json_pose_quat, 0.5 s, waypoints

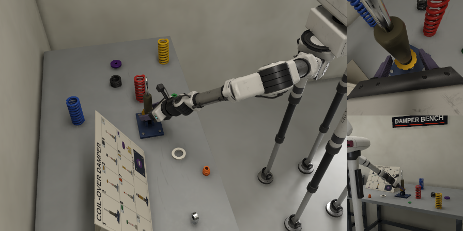R 848 -145 862, 48 -61 -63, -78 -62 0, 72. Base. Camera 1057 861 1937, -20 -65 -73, -95 30 0
{"arm": {"position": [0.848, -0.145, 0.862], "rotation": [0.187, 0.813, -0.394, 0.387], "gripper": 0.072}, "base": [0.000, 0.000, 0.000]}

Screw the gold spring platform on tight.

{"arm": {"position": [0.847, -0.145, 0.863], "rotation": [0.034, 0.901, -0.071, 0.426]}}
